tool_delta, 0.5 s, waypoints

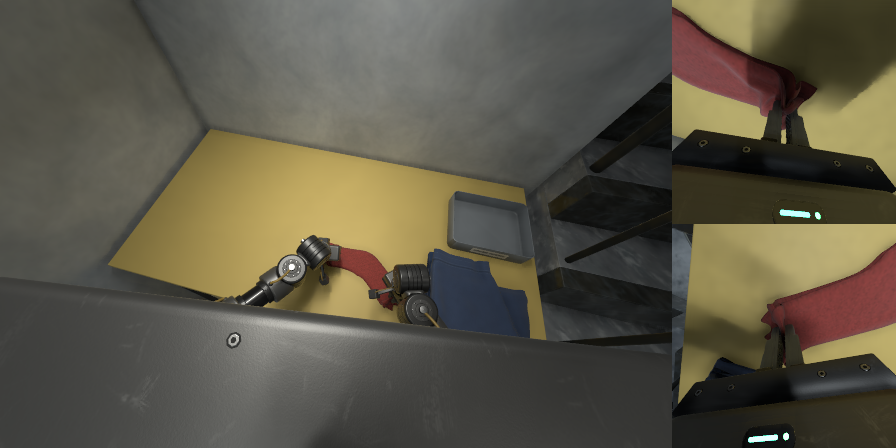R 183 790 173, 0 100 0, -45 0 89, 6. L -25 800 337, 17 90 39, -98 12 14, 8. Base. Camera 1623, 0 87 49, 100 0 0

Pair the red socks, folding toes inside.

R506533473500500491499 L496502495526504489498 B500500500
